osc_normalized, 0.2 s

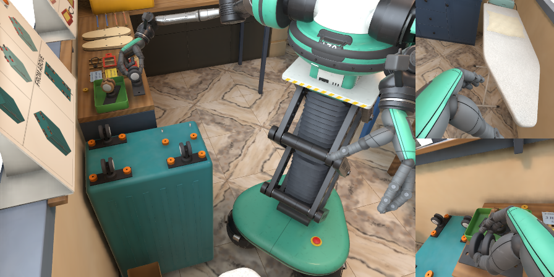R 242 -666 898, 47 60 -65, 79 -61 0, 33, tips 14 21 124, 23 71 125, 6 69 125, -9 41 58, -21 40 53. L 483 211 1110, 59 -40 -70, -36 -91 21, 96, tips 15 12 123, 21 -106 124, 4 -106 125, -13 -107 122, -28 -104 102. Base. Camera 944 232 1568, -58 -45 -68, -60 80 -2

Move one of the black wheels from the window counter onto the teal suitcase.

[0.000, 0.000, 0.059, 0.000, 0.000, 0.000, 0.61, 0.000, 0.000, 0.000, 0.000, 0.000, 0.000, 0.000, 0.000, 0.000, -0.003, 0.005, -0.006, 0.000, 0.000, 0.000, 0.000, 0.000, 0.000, 0.000, 0.000, 0.000, -1.00, 0.000, 0.000, 0.000, 0.000, 0.000, 0.000, 0.000, 0.000, 0.000, 0.000, 0.000, 0.000, 0.000, 0.000, 0.000, 0.000, 0.000, 0.000]
